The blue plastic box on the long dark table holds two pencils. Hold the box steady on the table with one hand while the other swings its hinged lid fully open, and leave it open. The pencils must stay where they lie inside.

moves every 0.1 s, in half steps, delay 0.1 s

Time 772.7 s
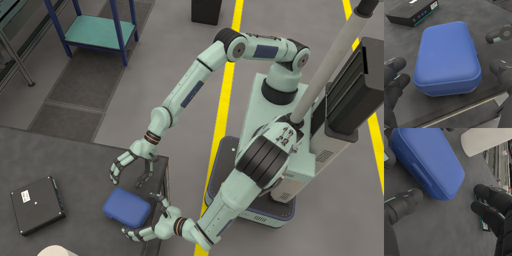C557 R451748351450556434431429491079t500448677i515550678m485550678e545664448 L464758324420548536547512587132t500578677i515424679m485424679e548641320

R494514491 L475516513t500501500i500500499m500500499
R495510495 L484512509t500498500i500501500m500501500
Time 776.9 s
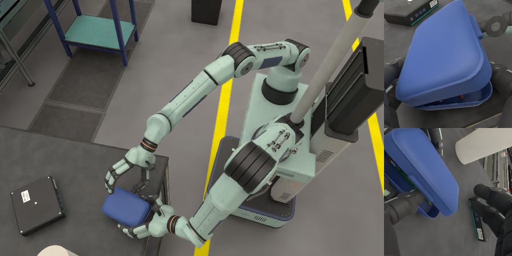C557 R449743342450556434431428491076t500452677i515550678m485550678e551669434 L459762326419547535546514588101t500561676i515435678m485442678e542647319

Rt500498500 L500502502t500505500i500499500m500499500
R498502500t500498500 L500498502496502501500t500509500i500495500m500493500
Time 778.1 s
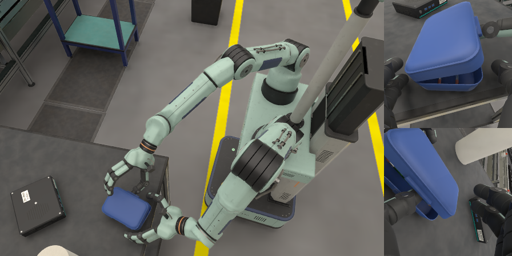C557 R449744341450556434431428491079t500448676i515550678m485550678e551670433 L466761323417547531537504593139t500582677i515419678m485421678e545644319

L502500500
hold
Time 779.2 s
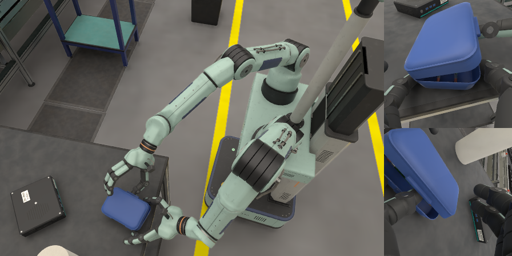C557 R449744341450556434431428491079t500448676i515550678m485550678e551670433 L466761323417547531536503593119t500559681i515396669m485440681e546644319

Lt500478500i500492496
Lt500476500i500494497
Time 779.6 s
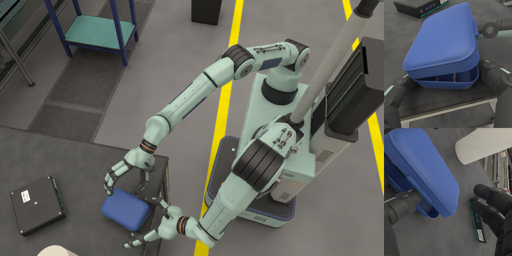C557 R449744341450556434431428491079t500448676i515550678m485550678e551670433 L466761323417547531536503593121t500554682i515384663m485437681e546644319

hold
hold
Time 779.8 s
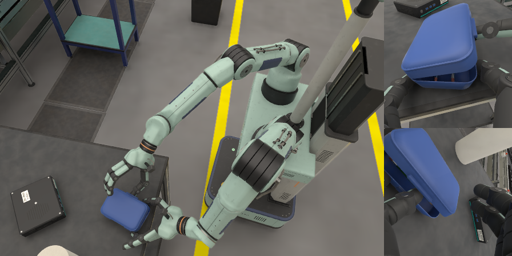C557 R449744341450556434431428491079t500448676i515550678m485550678e551670433 L466761323417547531536503593122t500553682i515381661m485436681e546644319

R498488491498504502500
R494476482497508504500 L500502500
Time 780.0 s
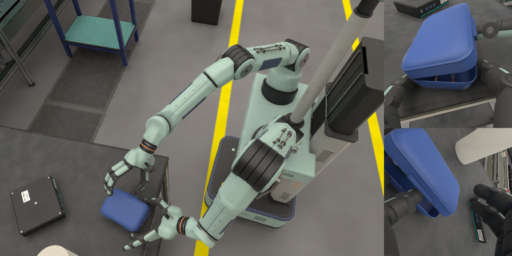C557 R449744341450556434431428491079t500448676i515550678m485550678e551670433 L466761323417547531536503593124t500553682i515379660m485436681e546644319

R492458478495510505500 L500504500
R494446480492512507500e519482488
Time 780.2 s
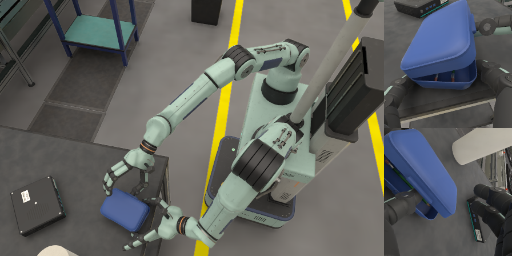C557 R448741339448555434431428494079t500448676i515550678m485550678e552670431 L466761323417547530536504593124t500553682i515379660m485436681e546644319

R490442478490514508500e519486486
R488448471490516510500e521498476 L502504500
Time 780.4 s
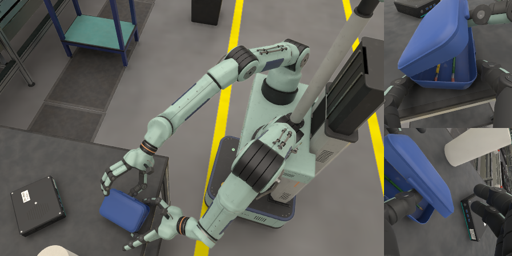C557 R447736337444552435433426499079t500448676i515550678m485550678e554669430 L466761323417547531536504593124t500553682i515379660m485436681e546644319

R484456462492516511500e524518462
R480460457492514509500e527536449 L500504500500500498500
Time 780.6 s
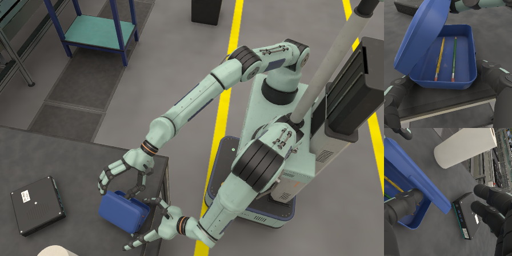C557 R446730334439547437435424505079t500448677i515550678m485550678e556668427 L466761323417547530536504593124t500553682i515379660m485436681e546644319

R481470455492512509500e526552444
R482480459492512509500
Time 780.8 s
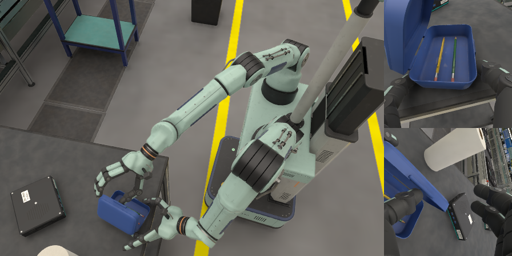C557 R444726330434544439438422511079t500448677i515550678m485550678e559672422 L466761323417547530536503593124t500553682i515379660m485436681e546644319

R480490467
R485494472
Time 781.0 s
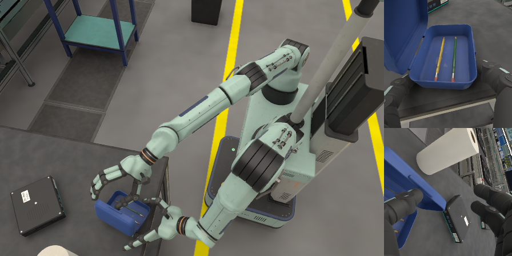C557 R442723325431540440441421515079t500448677i515550678m485550678e562678417 L466761323417547530536503593124t500553682i515379660m485436681e546644319

R494500482
hold
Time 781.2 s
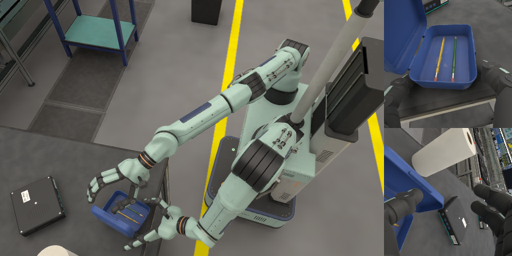C557 R441723322430540441441421516079t500448677i515550678m485550678e562685414 L466761323417547530536503593124t500553682i515379660m485436681e546644319

hold
hold
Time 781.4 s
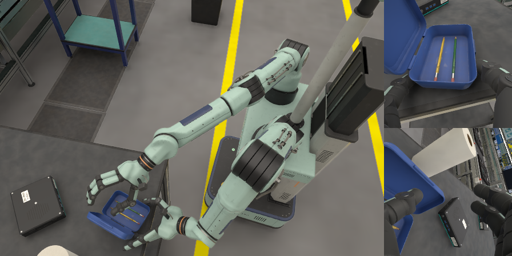C557 R441722321430539441442420516079t500448677i515550678m485550678e562687414 L466761323417547530536503593124t500553682i515379660m485436681e546644319

hold
hold
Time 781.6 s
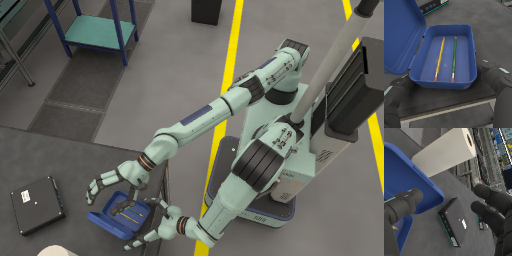C557 R441722321430539441442420516079t500448677i515550678m485550678e562687414 L466761323417547530536503593124t500553682i515379660m485436681e546644319

Lt500500503i500495496m500490500
Lt500490503m500489499
Lt500488502m500487498
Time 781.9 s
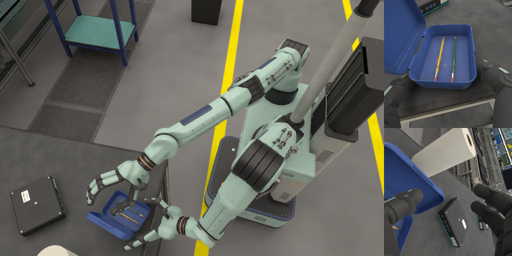C557 R441722321430539441442420516079t500448677i515550678m485550678e562686414 L466761323417547531536503593126t500553684i515377658m485432681e546644319

Lt500493502m500489499
Lt500505501i500499499m500495500
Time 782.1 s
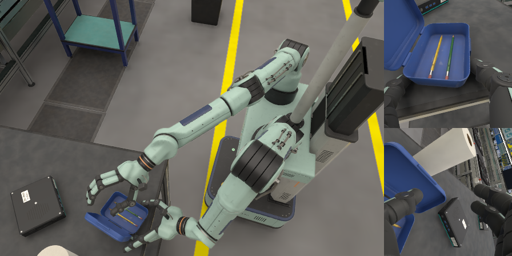C557 R440723321430539441442420516079t500448677i515550678m485550678e562687414 L466761323417547531536503593123t500544685i515375656m485425680e545644319

Lt500513500m500500501
Lt500527497m500502500
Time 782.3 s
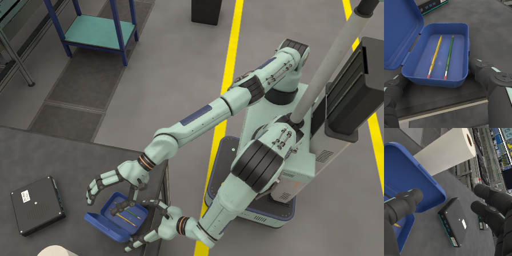C557 R441722321430539441442420516079t500448677i515550678m485550678e562686414 L466761323417547531536503593128t500547686i515374656m485420680e545644319

Lt500529495m500501499
Lt500529493m500500498
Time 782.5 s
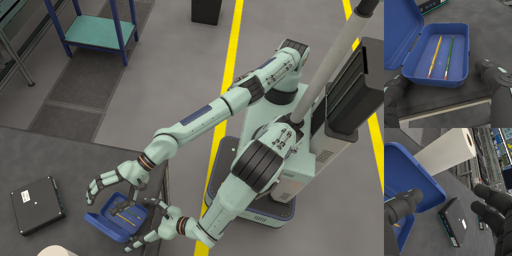C557 R441723321430539441442420516079t500448677i515550678m485550678e562686414 L466761323417547531536503593143t500563685i515374655m485422680e545644319

Lt500524492
Lt500519493
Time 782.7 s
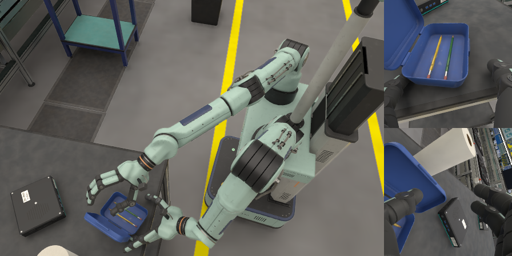C557 R441723321430539441442420516079t500448677i515550678m485550678e562686414 L466761323417547531536503593153t500581681i515374655m485423679e545644319

Lt500515494
hold
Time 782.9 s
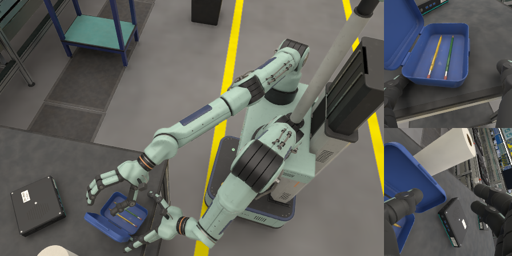C557 R441723321430539441442420516079t500448677i515550678m485550678e562686414 L466761323417547531536503593153t500595675i515374655m485422679e545644319

R503494505t500497500i500504500m500504500 L509498498
R508486512502496498500t500493500i500507500m500507500 L522496492
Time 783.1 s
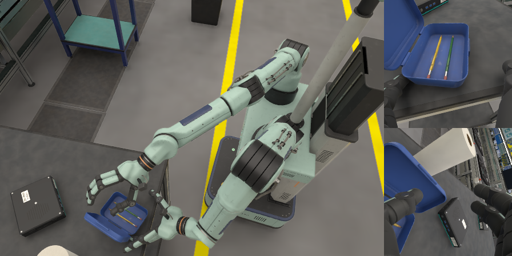C557 R441723321430539441442420516079t500448677i515550678m485550678e562686414 L466761323417547531536503593153t500599673i515374655m485422679e545644319

R514476521502494498500t500490500i500510500m500510500 L540488486
R519470528503492496500t500489500i500511500m500511500 L553482483
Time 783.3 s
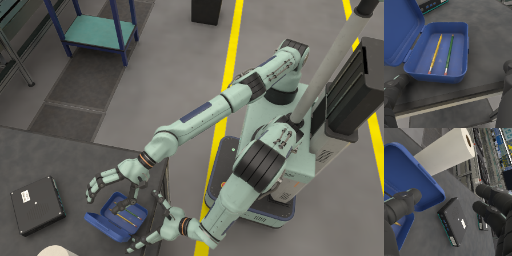C557 R441721323431540440441420515088t500444677i515554678m485554678e562683414 L469761322417547530536503593153t500599673i515374655m485422679e546643319

R524466534503490496500t500489500i500512500m500512500 L559472480
R528462541505488495500t500489500i500512500m500512500 L564460477
